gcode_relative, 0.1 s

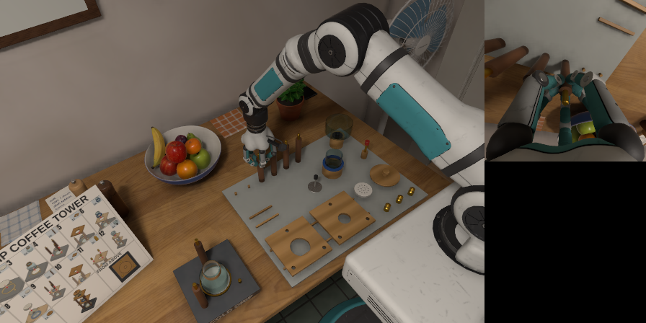R 668 87 118, 0 0 -100, 58 81 0, 16, tips 0 -15 146, 14 -5 147, 10 13 146, -10 14 147, -15 -5 146. Base. Camera -6 464 949, 62 -29 -73, -51 -85 -10

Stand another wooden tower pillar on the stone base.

G91 G1 X-6.3 Y5.8 Z9.9 A0.0 B0.0 C0.0 S1.4
